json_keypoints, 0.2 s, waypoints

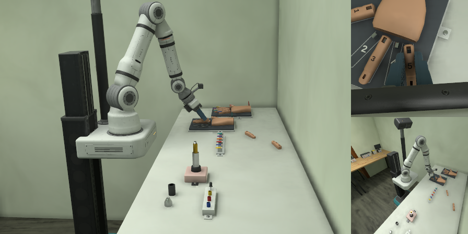R 395 293 68, 53 24 -82, 42 -91 0, 14. Base. Camera 561 -1678 581, -15 96 -25, 99 14 -4
{"arm": {"points": [331.8, 264.8, 166.3, 387.8, 309.1, 68.3, 402.1, 277.8, 68.3]}, "base": [0.0, 0.0, 0.000]}

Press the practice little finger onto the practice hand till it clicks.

{"arm": {"points": [340.5, 268.4, 160.0, 399.5, 306.1, 62.0, 407.8, 287.9, 62.1]}, "base": [0.1, -0.1, -0.001]}
